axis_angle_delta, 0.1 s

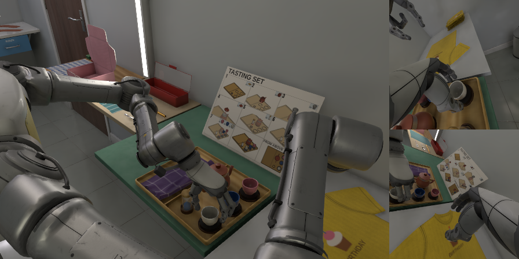R 626 -358 210, 1 2 -100, 59 81 2, 60, tips 12 13 134, 26 88 136, 7 89 135, -11 43 71. L 482 -182 61, 1 -2 -100, -55 83 -2, 64, tips 12 -10 134, 26 -90 135, 7 -90 136, -11 -45 66. Base. Camera 144 -686 698, 43 74 -52, 86 -52 -2

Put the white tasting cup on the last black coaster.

right position: 0.0 0.0 0.0; thumb: 0.0 0.0 0.0; index: 0.0 0.0 0.0; middle: 0.0 0.0 0.0; ring: 0.0 0.0 0.0
left position: 0.3 0.9 3.2; gripper: 7.9; thumb: -0.1 0.8 0.0; index: 0.0 -0.8 0.0; middle: 0.0 -0.8 0.0; ring: 0.0 0.2 0.4
base: 0.0 0.0 0.0
